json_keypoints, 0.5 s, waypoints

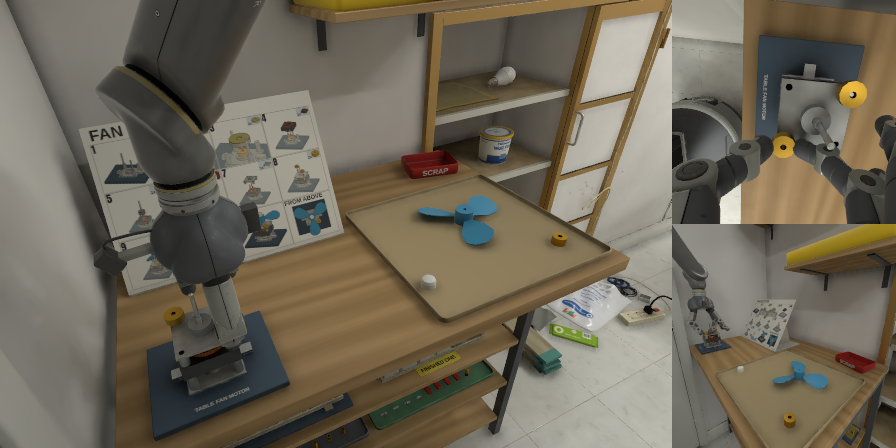R 514 460 111, 0 0 -100, 100 5 0, 19, tips 0 -23 175, 30 99 175, 0 20 177, -30 103 173. Base. Camera 117 463 488, 78 -32 -55, -41 -91 -5
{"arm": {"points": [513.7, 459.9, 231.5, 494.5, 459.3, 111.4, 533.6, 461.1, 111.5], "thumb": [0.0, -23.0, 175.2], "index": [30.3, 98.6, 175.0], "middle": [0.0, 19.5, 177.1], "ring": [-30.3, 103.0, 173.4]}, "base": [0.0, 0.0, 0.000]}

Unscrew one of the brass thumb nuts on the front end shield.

{"arm": {"points": [513.5, 459.5, 231.6, 494.0, 469.6, 111.5, 533.7, 449.6, 111.6], "thumb": [0.0, -25.7, 175.4], "index": [30.3, 99.0, 175.0], "middle": [0.0, 21.4, 177.4], "ring": [-30.3, 104.1, 172.8]}, "base": [0.2, 0.0, 0.000]}
